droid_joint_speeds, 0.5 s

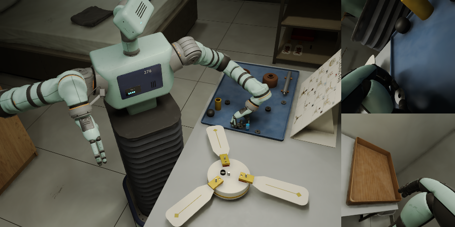R joints 103 83 -61 113 121 -104 89, 471 -239 1231, 0 0 -100, 100 0 0, 81, tips 13 -10 103, 18 89 104, 3 90 105. L joints -22 46 19 109 127 -113 -77, 230 408 808, 22 -6 -97, 26 96 0, 12, tips 14 -21 90, 15 -55 91, 5 -36 58. Torso joints 266. Base. Camera 1167 -215 1938, -71 21 -67, 37 92 -10

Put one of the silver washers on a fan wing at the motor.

[0.00, 0.00, 0.00, 0.00, 0.00, 0.00, 0.00, 0.00, 0.000, 0.000, 0.000, 0.000, 0.000, 0.000, 0.000, 0.000, 0.000, -0.05, 0.12, 0.06, 0.11, 0.13, 0.02, 0.09, 0.89, 0.000, -0.002, -0.001, 0.002, 0.003, 0.000, 0.000, -0.002, -0.002, 0.000, 0.000, 0.000, 0.000]
